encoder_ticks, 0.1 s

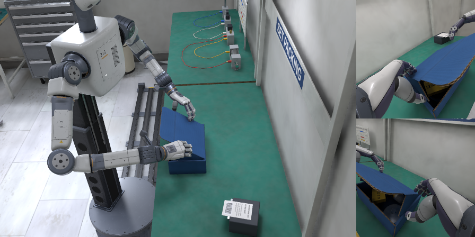R joints 20 48 -46 102 91 -32 -22, 474 -107 959, -7 52 -85, 74 60 31, 62, tips 17 9 125, 21 86 125, 3 87 125, -13 85 122, -27 85 109. L joints -16 43 -28 128 3 -41 58, 386 145 939, 17 -38 -91, -98 4 -20, 73, tips 15 -3 126, 21 -91 127, 4 -92 126, -13 -91 123, -28 -92 108. Torso joints 860. Base. Camera 994 -1134 2064, -35 70 -62, 92 39 -7
2275,2592,1528,3204,3080,1682,1796,62,17,9,125,21,86,125,3,87,125,-13,85,122,-27,85,109,1863,2543,1726,3503,2080,1585,2711,73,15,-3,126,21,-91,127,4,-92,126,-13,-91,123,-28,-92,108,860,0,0,2048

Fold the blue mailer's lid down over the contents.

2223,2677,1533,3314,2942,1739,1999,62,16,8,125,21,86,125,4,86,125,-13,85,122,-27,87,109,1933,2541,1687,3520,2156,1418,2692,96,15,9,124,21,-103,125,4,-105,125,-12,-103,121,-28,-101,104,860,0,0,2048
